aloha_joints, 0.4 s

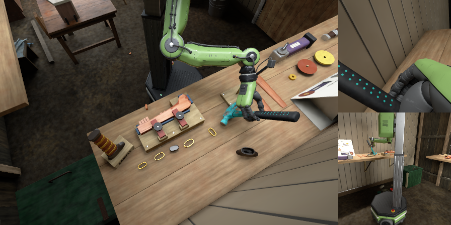R joints -4 55 102 -83 149, 468 -582 971, 71 -30 -64, -46 -88 -9, 24, tips 15 24 124, 23 63 125, 6 64 126, -10 43 56. Torso joints 753. Base. Camera 213 -961 1623, -12 42 -90, 97 26 -1
[-0.070, 0.958, 1.773, -1.444, 2.608, 0.26, 0.015, 0.024, 0.124, 0.023, 0.063, 0.125, 0.006, 0.064, 0.126, -0.010, 0.043, 0.056, 0.753, 0.000, 0.000, 0.000]

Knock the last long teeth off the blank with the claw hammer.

[-0.179, 1.040, 1.888, -1.575, 2.795, 0.10, 0.018, 0.053, 0.114, 0.022, 0.048, 0.120, 0.005, 0.048, 0.119, -0.010, 0.044, 0.056, 0.753, 0.000, 0.000, 0.000]
